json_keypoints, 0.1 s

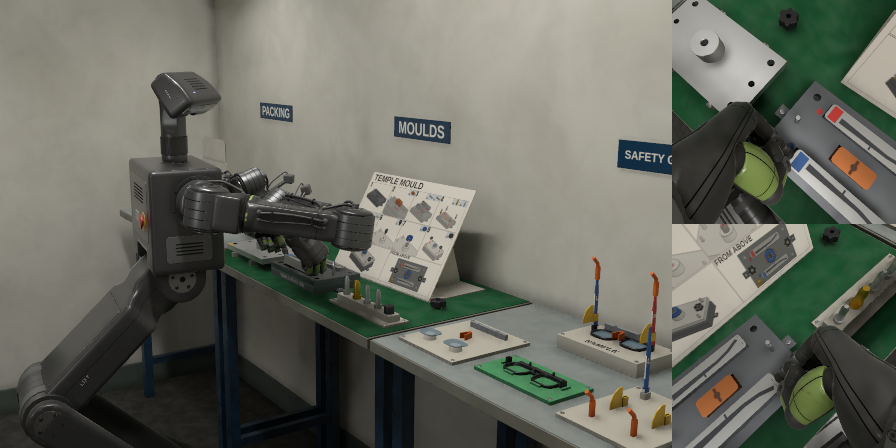R 365 -29 62, 23 60 -77, 60 -71 -38, 0, tips 21 44 80, 17 49 125, 6 44 75, -10 40 66, -22 39 60. L 342 133 64, 21 -55 -81, -29 -83 48, 0, tips 21 -44 80, 17 -47 124, 6 -44 75, -10 -40 66, -22 -38 59. Base. Camera -385 -1927 600, 38 90 -20, 92 -39 -1
{"right": {"points": [338.0, -101.4, 153.9, 359.4, -22.3, 65.7, 371.3, -36.5, 58.1], "thumb": [21.2, 44.1, 80.4], "index": [17.0, 48.9, 124.9], "middle": [6.2, 43.7, 74.6], "ring": [-10.1, 40.4, 65.8], "little": [-22.4, 38.5, 59.5]}, "left": {"points": [317.2, 198.0, 160.9, 339.4, 124.3, 68.3, 345.3, 140.9, 58.7], "thumb": [21.4, -44.3, 80.1], "index": [17.2, -47.4, 124.4], "middle": [6.3, -43.6, 74.7], "ring": [-10.1, -40.1, 66.0], "little": [-22.4, -38.4, 59.4]}, "base": [0.0, 0.0, 0.000]}

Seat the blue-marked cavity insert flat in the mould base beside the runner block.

{"right": {"points": [337.2, -92.8, 153.9, 357.6, -11.9, 67.0, 369.8, -25.8, 59.3], "thumb": [21.2, 44.2, 80.4], "index": [22.9, 24.2, 112.0], "middle": [6.0, 43.9, 73.8], "ring": [-10.1, 40.4, 65.7], "little": [-22.1, 38.5, 60.1]}, "left": {"points": [318.4, 191.0, 160.6, 340.4, 115.6, 69.4, 346.5, 131.9, 59.5], "thumb": [21.4, -44.4, 79.9], "index": [22.8, -23.7, 112.1], "middle": [6.3, -43.6, 74.6], "ring": [-10.2, -40.1, 66.5], "little": [-22.4, -38.4, 59.3]}, "base": [0.0, -0.1, 0.000]}
